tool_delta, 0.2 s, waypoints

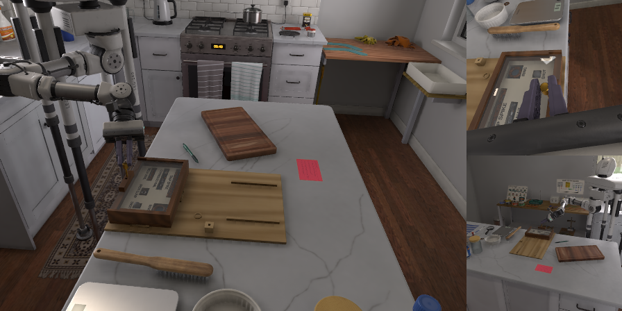R -289 533 786, 17 54 -83, -98 0 -19, 12. Base. Camera 1570, 2 54 84, 100 -3 0

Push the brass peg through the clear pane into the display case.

R497504499500499501488 B500500500
